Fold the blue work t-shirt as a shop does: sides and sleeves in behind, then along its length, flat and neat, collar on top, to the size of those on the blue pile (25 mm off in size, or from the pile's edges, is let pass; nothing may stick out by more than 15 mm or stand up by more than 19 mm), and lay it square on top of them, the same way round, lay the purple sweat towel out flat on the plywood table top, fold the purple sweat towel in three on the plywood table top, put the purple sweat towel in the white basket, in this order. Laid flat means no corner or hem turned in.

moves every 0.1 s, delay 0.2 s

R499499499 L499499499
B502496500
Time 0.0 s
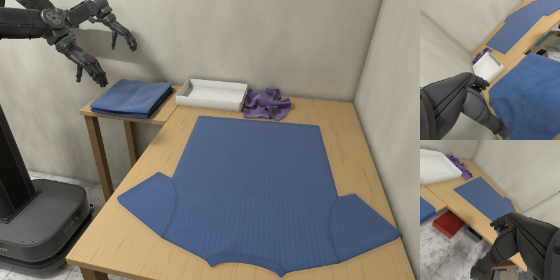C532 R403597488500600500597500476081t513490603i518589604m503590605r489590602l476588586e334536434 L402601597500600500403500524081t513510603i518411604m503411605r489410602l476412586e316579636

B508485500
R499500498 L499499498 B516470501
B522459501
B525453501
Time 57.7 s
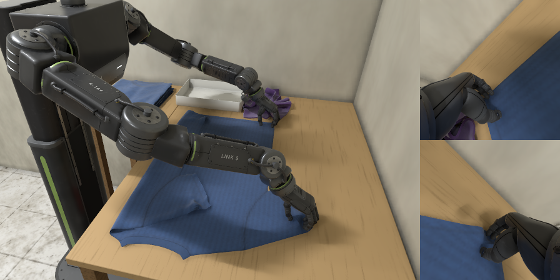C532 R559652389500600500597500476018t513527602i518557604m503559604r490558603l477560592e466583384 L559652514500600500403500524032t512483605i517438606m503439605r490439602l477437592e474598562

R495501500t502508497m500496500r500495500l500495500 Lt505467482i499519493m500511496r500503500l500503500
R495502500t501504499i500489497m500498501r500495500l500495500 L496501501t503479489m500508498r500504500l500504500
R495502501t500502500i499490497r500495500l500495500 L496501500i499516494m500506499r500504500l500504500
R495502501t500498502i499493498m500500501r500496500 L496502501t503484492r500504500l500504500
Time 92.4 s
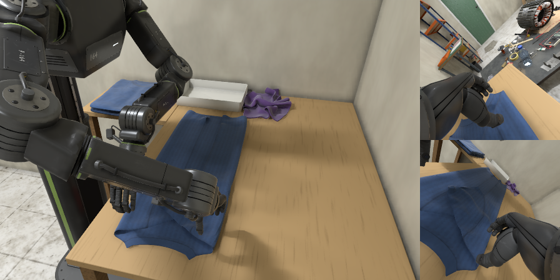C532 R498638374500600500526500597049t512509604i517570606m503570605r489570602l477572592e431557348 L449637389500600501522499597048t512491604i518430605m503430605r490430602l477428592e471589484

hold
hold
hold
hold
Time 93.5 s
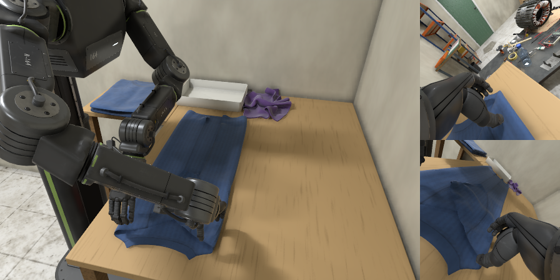C532 R498642374500600500525500597049t512509604i517570606m503570605r489570602l477572592e433559350 L448643387500600500524500597048t512491604i518430605m503430605r490430602l477428592e470588481

R500499503 L500500503 B500499500
R502499505 L501500505 B499496500
R503499508 L503499508 B498494500
R504499510 L504499510 B497491500
R505498513 L505499512 B497489500
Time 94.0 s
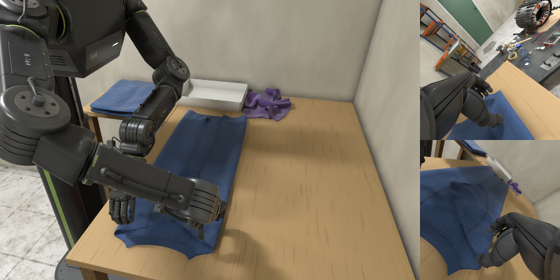C532 R498642374500600500525500597049t512509604i517570606m503570605r489570602l477572592e433559349 L448643387500600500524500597048t512491604i518430605m503430605r490430602l477428592e470588481

R507498515 L506499515 B497487500
R508499516 L508500516 B496487500
R509499518e512499506 L509500518 B496486500
R508499519 L508499519 B496485500
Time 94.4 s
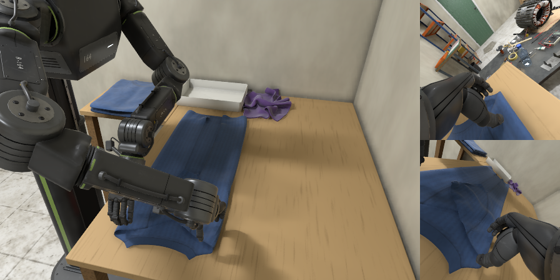C532 R498642373500600500525500597049t512509604i517570606m503570605r489570602l477572592e432560346 L447643386500600500524500597048t512491604i518430605m503430605r490430602l477428592e470589481

R508498518 L508499519 B496485500
R508499517 L508499517 B496486500
R508499516 L508499516 B496487500
R507499515 L507499515 B496488501
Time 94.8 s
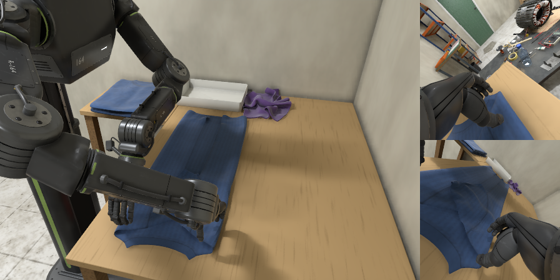C532 R498642373500600500525500597049t512509604i517570606m503570605r489570602l477572592e433560343 L447643386500600500524500597048t512491604i518430605m503430605r490430602l477428592e470590481

R506499514 L506500513 B497490501
R504499511 L505500511 B498493500
R503499508 B499496500
L502499505
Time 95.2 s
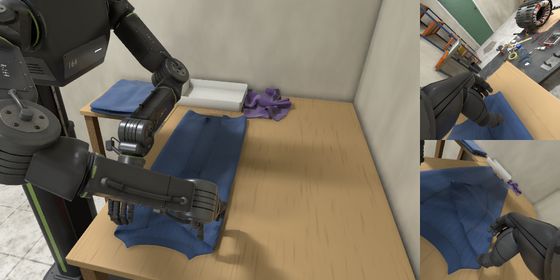C532 R498642374500600500524500597049t512509604i517570606m503570605r489570602l477572592e433560340 L447643386500600500524500597048t512491604i518430605m503430605r490430602l477428592e469590481

hold
hold
hold
hold
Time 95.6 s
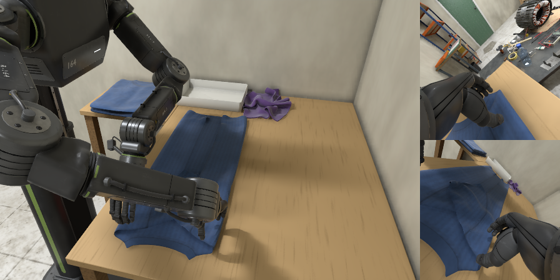C532 R499642375500600500524500597049t512509604i517570606m503570605r489570602l477572592e434560340 L448643387500600500524500597048t512491604i518430605m503430605r490430602l477428592e469590482

R499501501 L499501500
R499503501 L500503500
R499506501501500500500 L500506500
R498508500 L501508500
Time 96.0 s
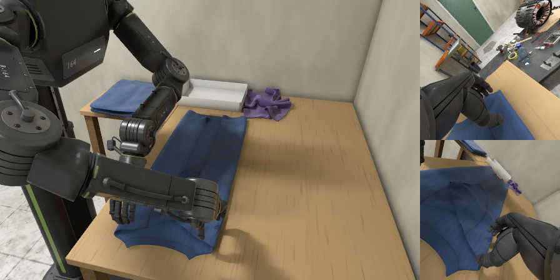C532 R499643374500600500524500597049t512509604i517570606m503570605r489570602l477572592e433560340 L448643387500600500524500597048t512491604i518430605m503430605r490430602l477428592e469590482

R498510499502500499500 L501510499
R498511499 L501511499501500499500
R498511500502500499500 L500510498
R498511500 L501510499
